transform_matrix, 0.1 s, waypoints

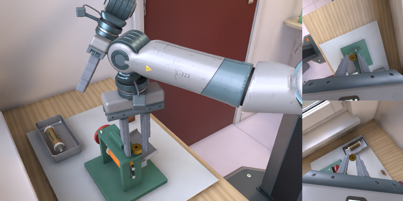R 642 -353 977, 50 -10 -86, -54 -81 -22, 27. L 614 -91 924, -1 0 -100, 98 -20 -1, 34. Base. Camera 853 365 1428, -43 -69 -58, -84 53 -1
right matrix: 0.681 -0.539 0.495 0.642 -0.573 -0.814 -0.098 -0.353 0.456 -0.217 -0.863 0.977; gripper: 0.027
left matrix: 0.203 0.979 -0.005 0.614 0.979 -0.203 0.002 -0.091 0.001 -0.006 -1.000 0.924; gripper: 0.034
base: 0.000 0.000 0.000

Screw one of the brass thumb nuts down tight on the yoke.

right matrix: 0.680 -0.540 0.496 0.641 -0.575 -0.813 -0.096 -0.353 0.455 -0.220 -0.863 0.977; gripper: 0.022
left matrix: 0.110 0.994 -0.003 0.614 0.994 -0.110 0.000 -0.091 0.000 -0.003 -1.000 0.924; gripper: 0.023
base: 0.001 0.000 -0.001
